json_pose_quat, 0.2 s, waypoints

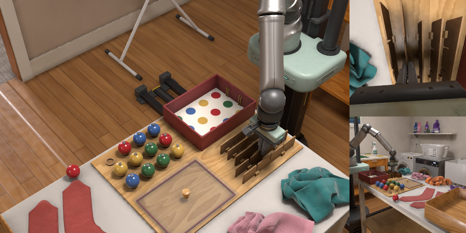R 473 310 51, 0 0 -100, 0 -100 0, 2. Base. Camera 1362 921 1275, -45 -53 -72, -76 65 -1
{"arm": {"position": [0.473, 0.310, 0.051], "rotation": [0.001, 1.000, 0.000, 0.000], "gripper": 0.002}, "base": [0.000, 0.000, 0.000]}

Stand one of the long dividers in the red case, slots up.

{"arm": {"position": [0.473, 0.310, 0.068], "rotation": [0.000, 1.000, 0.000, 0.000], "gripper": 0.000}, "base": [0.000, 0.001, 0.000]}
